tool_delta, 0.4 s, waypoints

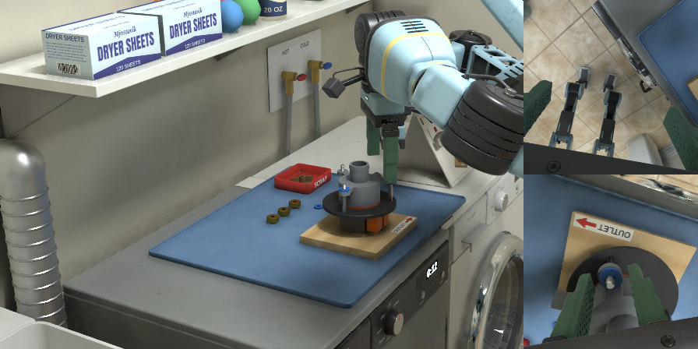R 240 650 1701, 0 100 0, -7 0 -100, 34. L 174 488 1344, 0 100 0, -10 0 100, 110. Base. Camera 794, -2 35 94, 100 5 0

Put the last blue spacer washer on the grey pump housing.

R488488461500500500500 B500500500
